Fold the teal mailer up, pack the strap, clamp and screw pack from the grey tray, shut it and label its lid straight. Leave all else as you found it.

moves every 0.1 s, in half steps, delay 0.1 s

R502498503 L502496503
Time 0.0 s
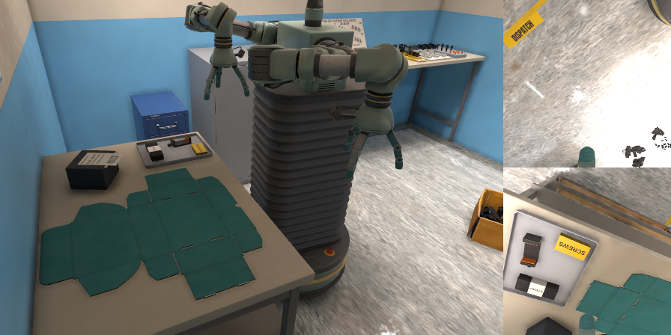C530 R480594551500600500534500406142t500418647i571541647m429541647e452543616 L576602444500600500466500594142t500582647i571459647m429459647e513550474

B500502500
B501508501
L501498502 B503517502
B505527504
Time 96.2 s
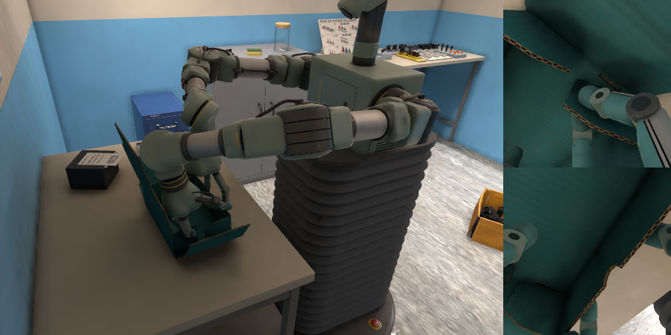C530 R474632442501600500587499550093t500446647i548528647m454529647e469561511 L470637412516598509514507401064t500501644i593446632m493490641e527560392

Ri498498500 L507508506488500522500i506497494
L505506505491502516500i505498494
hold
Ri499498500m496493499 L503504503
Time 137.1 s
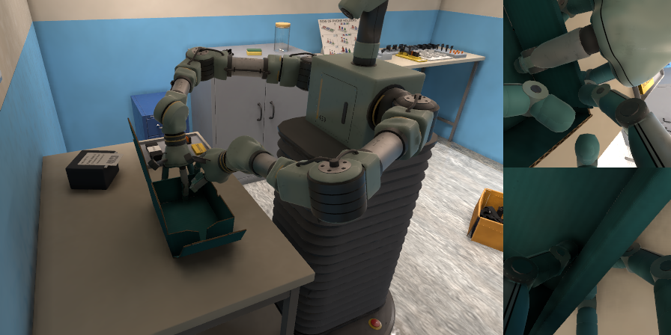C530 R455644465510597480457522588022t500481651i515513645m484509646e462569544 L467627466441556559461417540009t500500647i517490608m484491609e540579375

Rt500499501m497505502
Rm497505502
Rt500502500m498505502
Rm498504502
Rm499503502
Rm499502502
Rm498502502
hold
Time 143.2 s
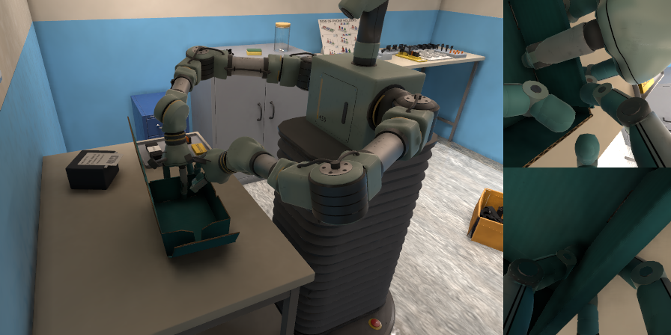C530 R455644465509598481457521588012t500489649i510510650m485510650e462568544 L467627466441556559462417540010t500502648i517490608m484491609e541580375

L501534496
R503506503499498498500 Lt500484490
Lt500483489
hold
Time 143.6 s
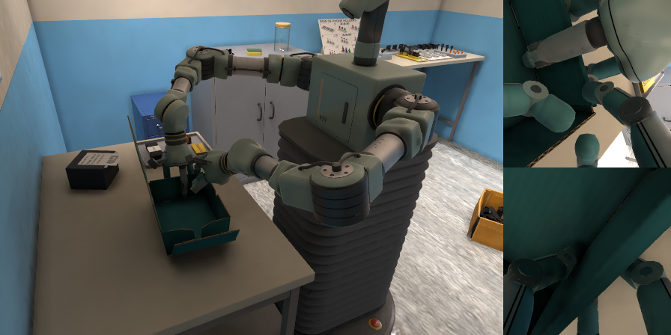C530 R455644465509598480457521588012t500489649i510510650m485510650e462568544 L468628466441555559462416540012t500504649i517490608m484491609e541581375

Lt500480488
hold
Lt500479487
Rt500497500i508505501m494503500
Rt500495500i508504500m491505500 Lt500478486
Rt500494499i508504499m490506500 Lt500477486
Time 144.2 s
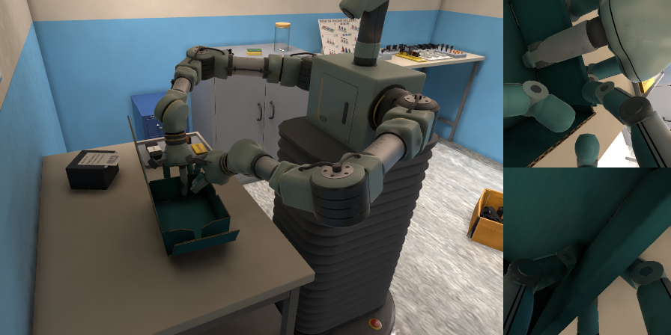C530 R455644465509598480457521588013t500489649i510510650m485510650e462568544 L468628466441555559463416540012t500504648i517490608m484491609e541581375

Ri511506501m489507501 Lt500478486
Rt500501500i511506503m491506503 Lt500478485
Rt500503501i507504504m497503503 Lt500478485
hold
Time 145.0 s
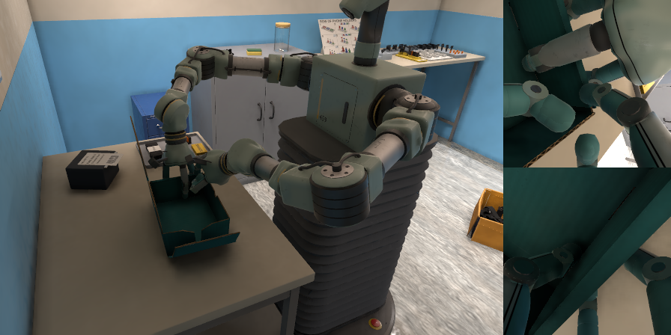C530 R455643465510598480457522587025t500486650i517513650m478514650e462568544 L467628466441555559463416540010t500501647i517490608m484491609e541581375

Rt500503499i492498500m504498500
Rt500504498i496500500m498501500 Lt500478484
Rt500506497i500503500m496502500
Rt500506496i505505499m496502500
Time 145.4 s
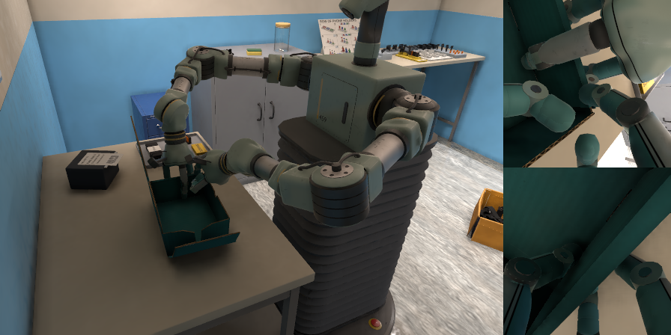C530 R455643465509598480457522587014t500486650i510510651m486510650e462568544 L467627466441555559462416540010t500501647i517490608m484491609e541581375

Rt500506496i507505499 L503536497
Rt500506497i508503499m498501500 L503540497e495508505
Rt500505499i512504501m495502501 L503544495
Rt500504500i513502503m493503502 L503546495
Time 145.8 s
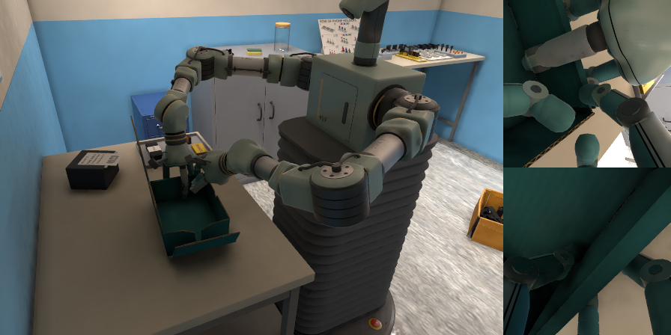C530 R455644465509598480457522587017t500488648i513513648m484511649e462569544 L467628466441554559463416540010t500501647i517490608m484491609e541581375

Rt500503501i507499503m491503503 Lt500477484
Rt500502502i498495502m491503504 Lt500476484
Rt500501501i493494501 L501544498
Rt500500499m494504503
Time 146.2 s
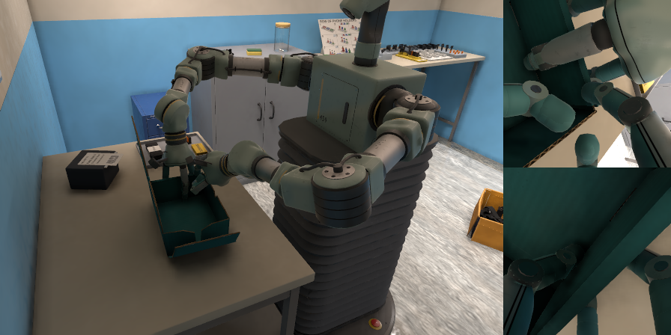C530 R455643465509598480457522587022t500488650i518513650m480512650e462569544 L468628466441554560463416539012t500503648i517490608m484491609e542581375

hold
Rt500500498i498501499m503501498
R503508503501502498500t500500499i499501499m502501499
R504502501502506501500t500501501i500501500m500501500
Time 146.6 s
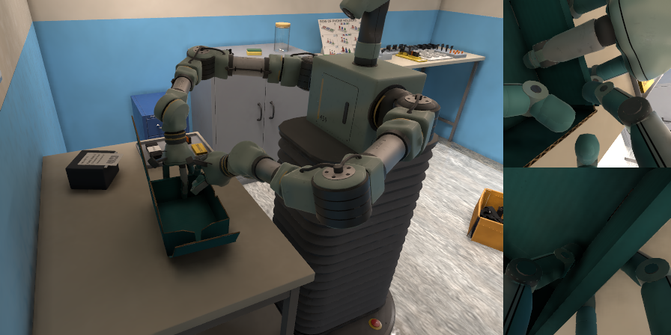C530 R455643465509598480457522588022t500486650i516511651m479511651e462568544 L468628466440554560463416539012t500504649i517490608m484491609e542582374

R504494501503510503500t500499501i501501501m497500501
R504488499505514503500t500498501i502502501m495501501
R502488499503512503500t500496500i503502500m495502500
Rt500492498i504502498m496503498
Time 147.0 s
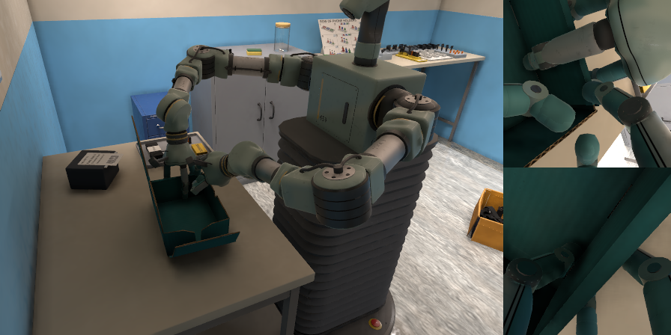C530 R455643465507598481461520590024t500485651i517512652m478512651e462567544 L468628466441554560463416539012t500504649i517490608m484491609e542582374

Rt500488497i507503496m494504497 Lt500474482
R498498501t500484497i512505496m489507497
Rt500487498m492505498
Ri506502499m497502499
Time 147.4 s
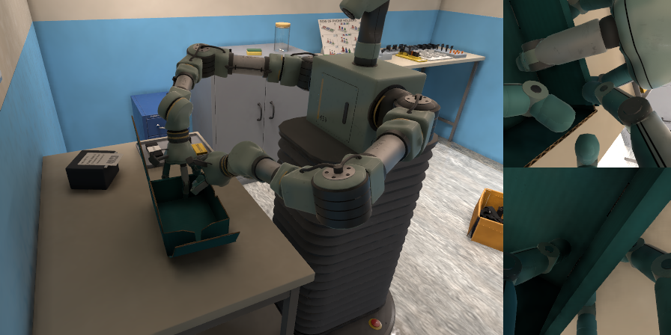C530 R456642465505598482464519591038t500476648i522514649m473515649e462566543 L468628466441554560463416539012t500504649i517490608m484491609e542582374

Rt500498499m502499499
hold
R498500501
R496500501
Rm501500500
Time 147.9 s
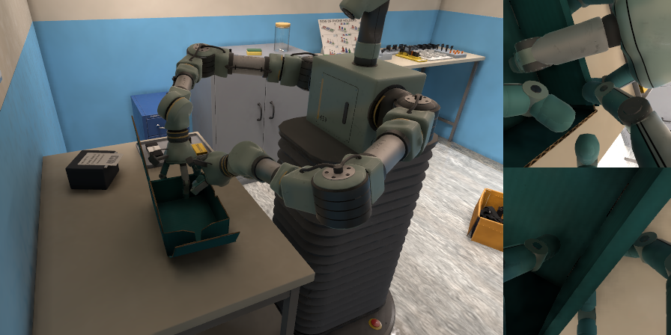C530 R455641465505598482463519591053t500466646i530517647m469517647e462566543 L468628466441554560463416539012t500504649i517490608m484491609e542582374

Lt500473481
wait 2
L501530498
L501516498
L501504498
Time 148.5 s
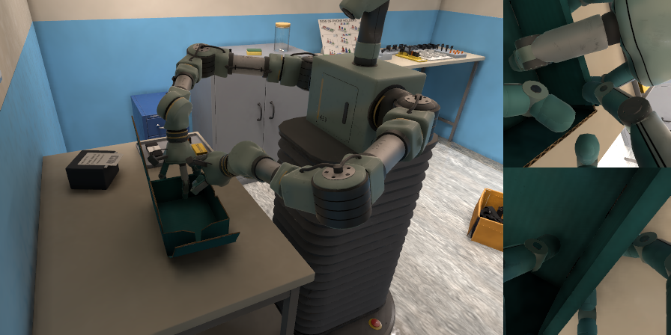C530 R455642465505598482463519591052t500466646i530517647m470517647e462566543 L468628466441554560463416539012t500504649i517490608m484491609e542581374

L503490497494498492500
L515468481492500492500
L529448462489504489500e518396488
L532428451481510487500t500509507
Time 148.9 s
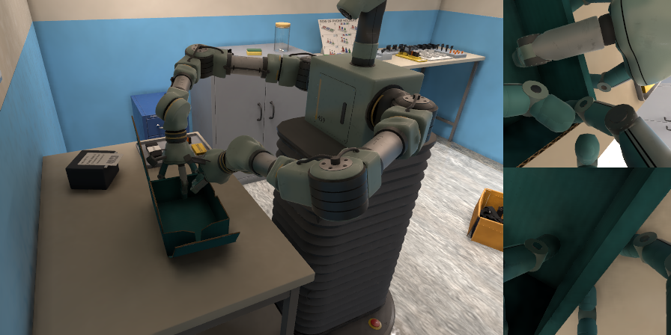C530 R454642465506598482464519591052t500466646i530517647m470517647e462566544 L468626464443558558459419541023t500479632i517490608m484491609e541578375

L532434444474512481500t500518513e522352504
L530444444469514475500t500518513e520380510
L528450433465518470500t500512507
L533446416458524462500
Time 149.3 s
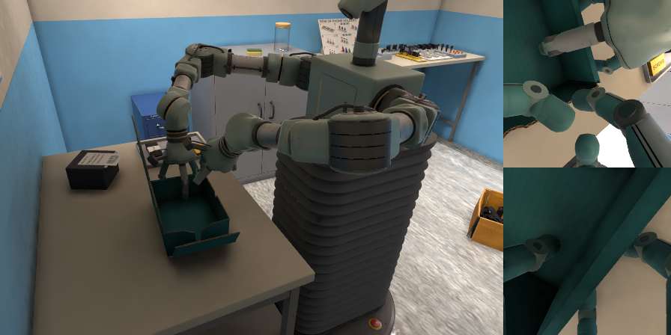C530 R455642465506598482463519591052t500466646i530517647m470517647e462566544 L473616455453571552454430555012t500496644i517490608m484491609e545555374

L538442398452530456500
L540440389448532453500
L533450407457528459500
L522468442472518472500
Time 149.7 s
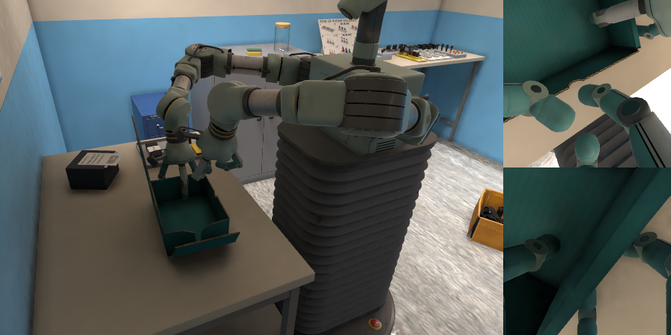C530 R455642465506598482463519591052t500466646i530517647m470517647e462566544 L479608437479591536451459577009t500500646i517490608m484491609e549542377

L511486476487508486500
hold
hold
hold
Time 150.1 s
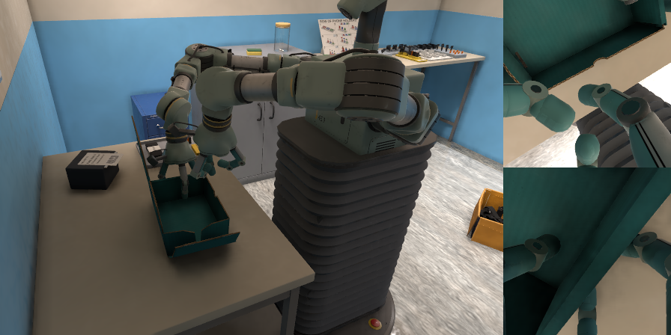C530 R455642465506598482463519591052t500466646i530517647m470517647e462566544 L481606432489595529452469582009t500500646i517490608m484491609e548536380

Lt500504502i500500504m499499503
Lt500522507i508495521m492495520
Lt500553508i529483537m471483537
Lt500563502i543475533m457475533
Lt500553495i545474516m455474516
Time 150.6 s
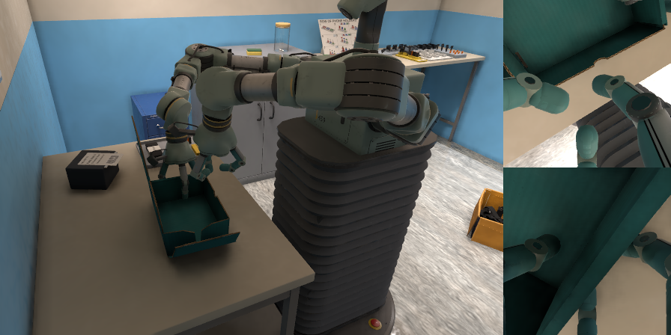C530 R455642465506598482463519591052t500466646i530517647m470517647e462566544 L481606432489595529452470583039t500524654i526485631m475485631e548536380

hold
Lt500517494
Lm496498499
hold
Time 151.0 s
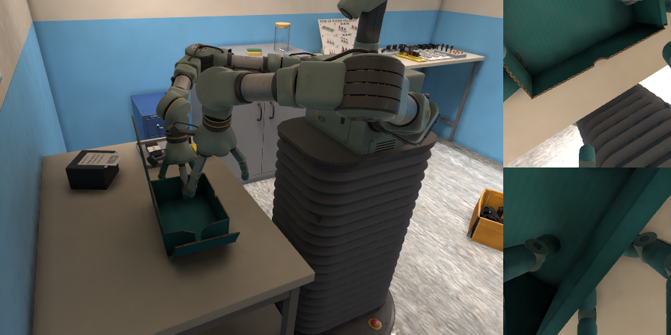C530 R455642465506598482463519591052t500466646i530517647m470517647e462566544 L481606432489595529452470583142t500577649i570460647m431460647e548536380

Rt500505500i495497500m504497500 L506496493t500493500i493504500m507504500
R501498502502500501500 L509494482t500487500i490506500m510506500
Rt500505500i495497500m504497500 L516490465i491505499m509505499
R501496502501500502500t500505500i495497499m505498500 L519490453502500501500t500492499i492505499m509505499
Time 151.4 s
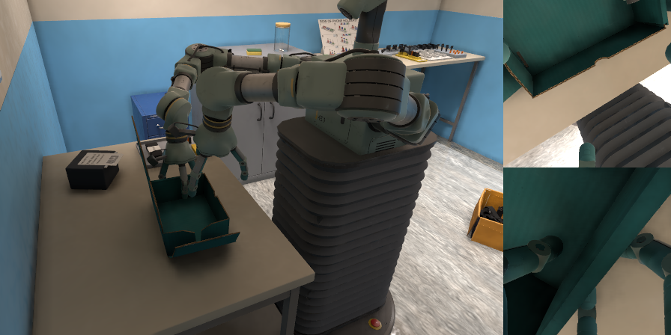C530 R455642465506598482463519591045t500470646i527516647m473516647e462566544 L481605431489595529452470582131t500574647i564463648m436463647e548536380

R502496501501500502500t500504500i495497499m505498500 L523488444505500503500t500495499i491505499m509505499
R502496501501500502500t500505500i495497500m505498500 L524490440509502506500t500495500i490506500m510506500
R501496502t500504500i496498500m504497500 L525490438512502509500t500494500i489506500m511506500
R501496502501500502500t500504500i496498500m504497500 L523494438512504509500t500493500i489506500m511507500
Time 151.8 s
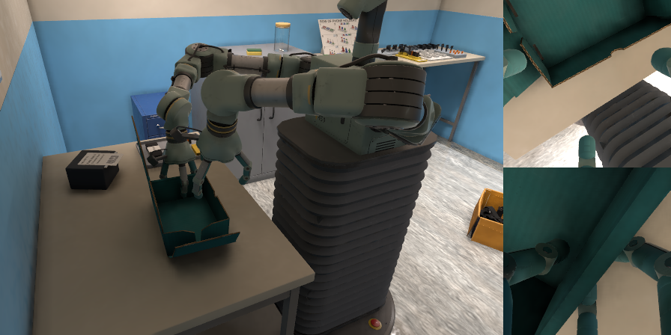C530 R454642465505598483463518591034t500475646i521512646m478513647e463565543 L484604423487594531453467582108t500565647i553470646m448470646e555538374

Rt500504500i496497500m504497500 L523496438514502510500t500492500i490506500m511506500
R501496502503500503500t500504500i496497500m505497500 L523498438514502510500t500492500i490506500m511506500
Rt500504500i496497500m505497500 L523500438514502510500t500491500i490506500m510506500
R501496502t500504500i495498500m505497500 L521500437514504510500t500491500i490506500m510506500e545530471
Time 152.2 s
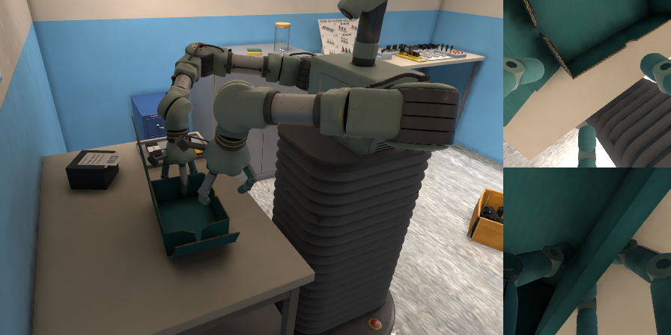C530 R454642466504599484463517591023t500480646i517509647m483510647e463565543 L487603413483591538456458580082t500556647i540477647m461477646e564543367

Rt500504500i495498500m505497500 L521504437514504510500t500491500i496502500m504502500
R499496504501500502500t500499500i495497500m505497500 L519508439514502510500t500488500i496502500m504502500
Rt500499500i495497500m506497500 L518510441514502510500t500488500i497502500
Ri495496499m506496499 L516514440512502509500t500499500m503502500
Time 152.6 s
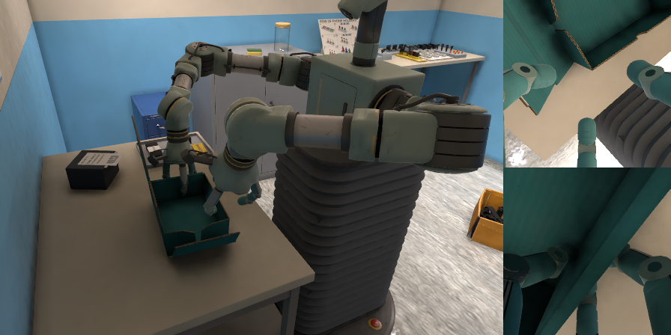C530 R454641466503599485463515592015t500483647i512508647m487508647e463564543 L490604404479587545460451577064t500545647i533481647m468482646e573548362

R501498502502500501500i495496499m506496499 L516516440514504510500t500496499i490506498m509505498
Rt500502499i498498499m503498498 L516522440514502510500t500498500i498501500m501501500
Rt500508497i494496496m507495496 L516526442514502510500t500491498i494503498m506503498
Rt500513494i488493492m512492492 L513530445514502510500t500497500i504498501m496498501
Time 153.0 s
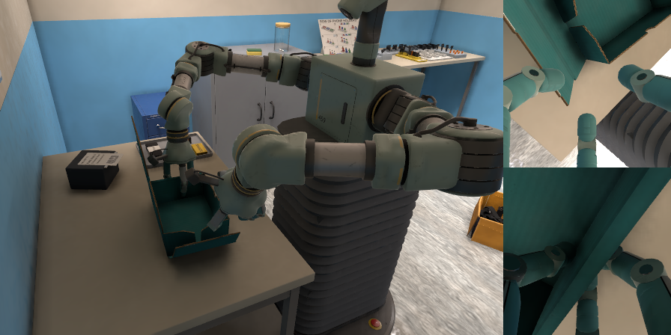C530 R454641466502599486463514592009t500481647i508505647m493505647e463564542 L493607392475581553465441573048t500537646i526485646m474485646e579555358

Rt500515493i485491490m515491490 L511536451512502509500
Rm514491490 L508542456514502510500
Ri485491490m514490490 L504548462514502510500
Rm515490489 L500554469514504510500
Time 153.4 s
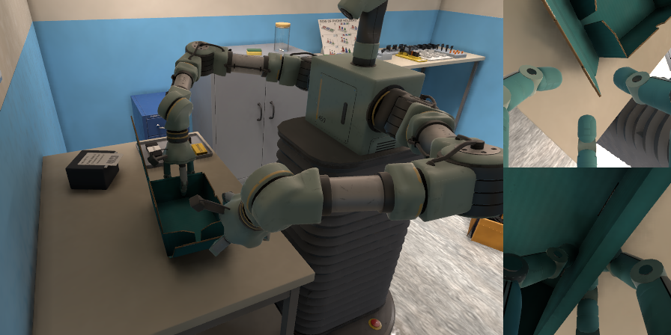C530 R454641466502599486463514592005t500483646i506504646m494504646e463564542 L494613384471575559469434568050t500534646i529484647m471483646e582561356

L497558479512502509500
L495560486
L493558496505500505500e477534502
L489556501501500502500e472526505
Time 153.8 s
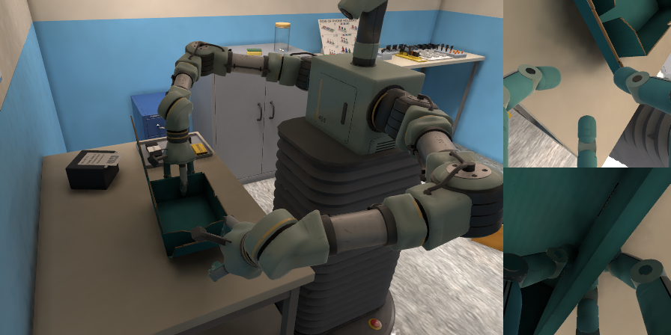C530 R454641466502599486463513592004t500483646i506504646m494504646e463564542 L494622379468569565473428564051t500534646i529483647m471483646e581569356

L490550506
L492540506
L496528507
R501496502
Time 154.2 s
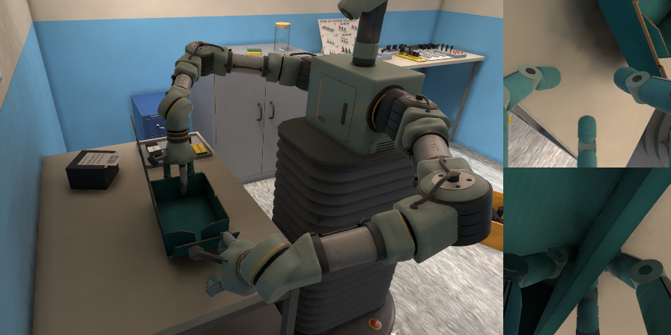C530 R454641466502599486463514592004t500483646i506504646m494504646e463564542 L492631379467568566474427563051t500534646i529483647m471483646e578573356

hold
hold
hold
hold
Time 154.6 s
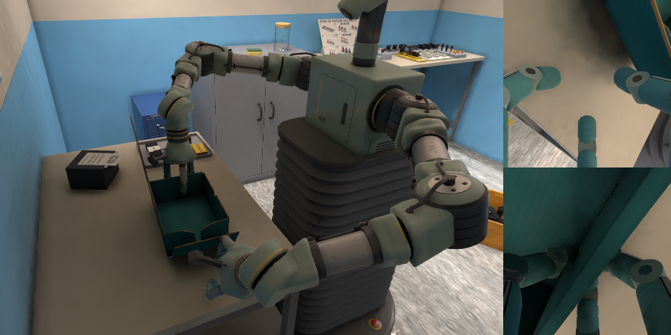C530 R454641466502599486463514592004t500483646i506504646m494504646e463564542 L492633379467568565474427563051t500534646i529483647m471483646e578574356

hold
R503496503
L499494504
hold
R503496503
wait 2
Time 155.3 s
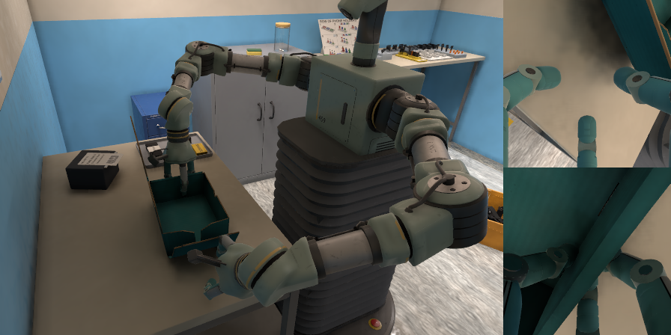C530 R454641466502599486463513592004t500483646i506504646m494504646e463564542 L491633380467568565474427563051t500534646i529483647m471483646e578574356

hold
R501500502 L484488543507502504500
R501502504 L466478582517502507500
L455472614524502511500
L452474616522500510500
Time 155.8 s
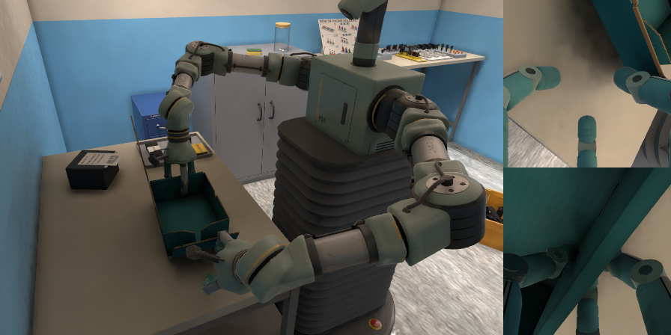C530 R455641466502599486463513592004t500483646i506504646m494504646e463564542 L489632384467566568475425561051t500534646i529483647m471483646e576574357

R501500502 L458480611515500506500e460512512
L462484604502500501500e453490514
L468488589479500492500
L474490572455500482500t500501501
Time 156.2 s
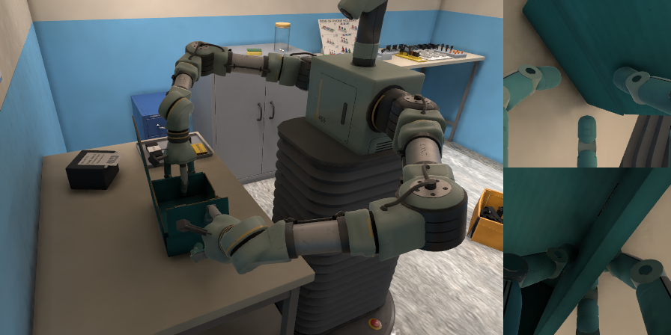C530 R454642466502599486463513592004t500483646i506504646m494504646e463564542 L482628402465557574479418553051t500534646i529483647m471483646e571576358

L482492553434500474500
L484496543421500469500
L489504534412500466500
L491512525408500465500t500503501
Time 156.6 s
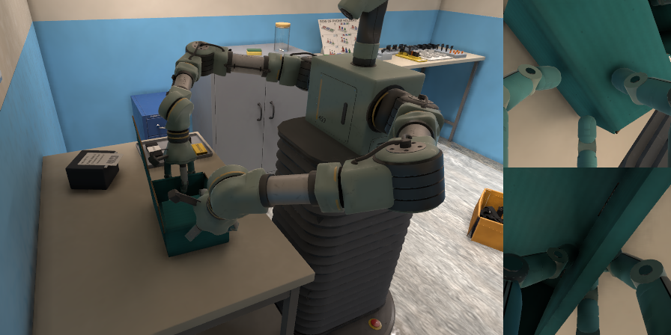C530 R454642466502599486463513592004t500484646i506504646m494504646e463564542 L478628412473580554470440574050t500532646i529483647m471483646e560560364

L493520517407500462500e372406629
L496526514410500463500e373452632
L495532511418500467500t500502500e381490625
R502498501 L496534507429500473500e397510615
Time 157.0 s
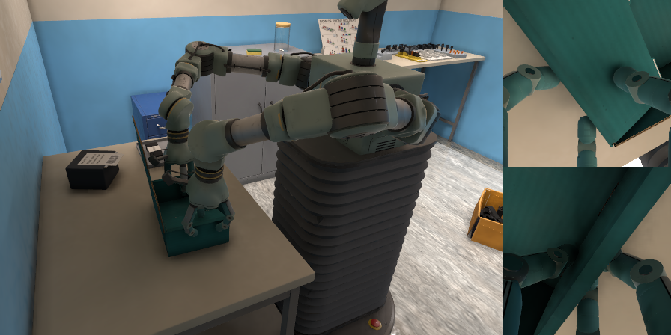C530 R454642466502599486463514592004t500484646i506504646m494504646e463564542 L477631414492599509463489592052t500534647i529483647m471483646e541543382

L495536503449500482500e425528579
L494536498e453536543
L495536495
L495534495
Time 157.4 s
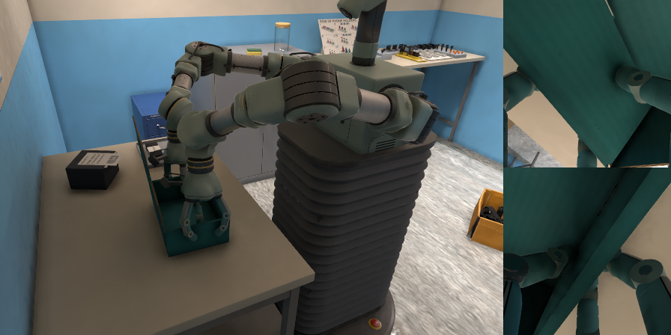C530 R454642466502599486463514592004t500483646i506504646m494504646e463564542 L476637415504597477464523590053t500535647i529482647m471483646e528544397

L497524495t500499500
hold
hold
Lt500499500i500502499
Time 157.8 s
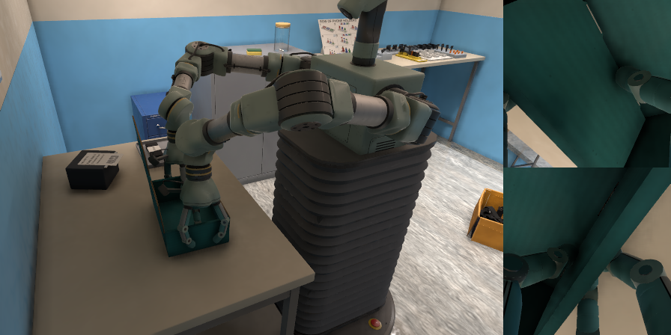C530 R454642466502599486463514592004t500483646i506504646m494504646e463564542 L475641414504597476464524590053t500535647i529482647m471483646e526548397

Lt500498500
Li500503499
Li500503500
hold
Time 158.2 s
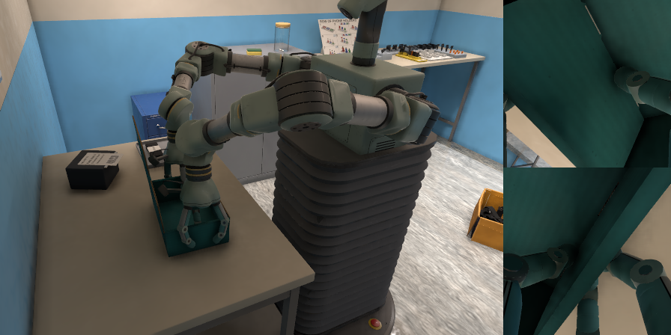C530 R454642466502599486463514592004t500484646i506504646m494504646e463564542 L475641414504597475464524590052t500534647i529482646m471483646e526548397

R502498499
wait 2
Lt500496502
hold
Li500503500
Lm500501500
